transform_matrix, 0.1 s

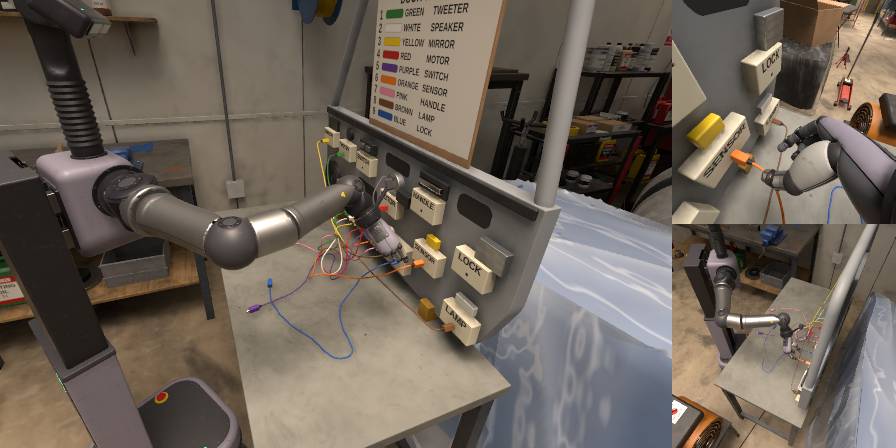R 465 -575 220, 64 -13 -76, -48 -83 -26, 17, tips 12 19 105, 13 60 105, 5 37 61, -8 34 54. Base. Camera -179 -885 673, 69 55 -48, 63 -77 3
matrix: 0.601 -0.484 0.636 0.465 -0.536 -0.834 -0.128 -0.575 0.592 -0.264 -0.761 0.220; gripper: 0.017; thumb: 0.012 0.019 0.105; index: 0.013 0.060 0.105; middle: 0.005 0.037 0.061; ring: -0.008 0.034 0.054
base: 0.000 0.000 0.000

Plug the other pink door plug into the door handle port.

matrix: 0.603 -0.485 0.633 0.462 -0.538 -0.834 -0.126 -0.574 0.589 -0.264 -0.764 0.221; gripper: 0.016; thumb: 0.011 0.019 0.104; middle: 0.005 0.037 0.063; ring: -0.008 0.034 0.055
